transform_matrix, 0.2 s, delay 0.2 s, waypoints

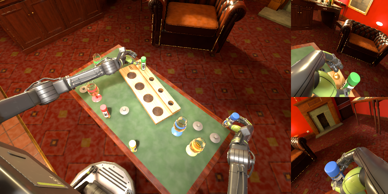R 647 -468 922, 68 53 -52, 62 -79 1, 24, tips 15 27 124, 24 66 125, 7 67 125, -10 41 58, -21 41 53. L 747 123 927, 63 -52 -58, -64 -77 0, 46, tips 15 -16 124, 24 -77 125, 6 -77 125, -10 -40 66, -22 -39 60. Base. Camera 189 -252 1578, 47 26 -85, 50 -87 1
right matrix: 0.403 0.617 0.676 0.647 0.322 -0.787 0.527 -0.468 0.856 0.005 -0.516 0.922; gripper: 0.024; thumb: 0.015 0.027 0.124; index: 0.024 0.066 0.125; middle: 0.007 0.067 0.125; ring: -0.010 0.041 0.058; little: -0.021 0.041 0.053
left matrix: 0.442 -0.639 0.629 0.747 -0.371 -0.769 -0.520 0.123 0.816 -0.003 -0.578 0.927; gripper: 0.046; thumb: 0.015 -0.016 0.124; index: 0.024 -0.077 0.125; middle: 0.006 -0.077 0.125; ring: -0.010 -0.040 0.066; little: -0.022 -0.039 0.060
base: 0.000 0.000 0.000

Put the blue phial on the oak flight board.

right matrix: 0.410 0.609 0.679 0.647 0.324 -0.793 0.515 -0.468 0.852 0.009 -0.523 0.932; gripper: 0.010; thumb: 0.017 0.044 0.120; index: 0.023 0.059 0.123; middle: 0.006 0.058 0.122; ring: -0.010 0.041 0.057; little: -0.021 0.042 0.051
left matrix: 0.446 -0.640 0.626 0.739 -0.372 -0.768 -0.521 0.128 0.814 -0.001 -0.580 0.935; thumb: 0.015 -0.015 0.124; little: -0.022 -0.039 0.059
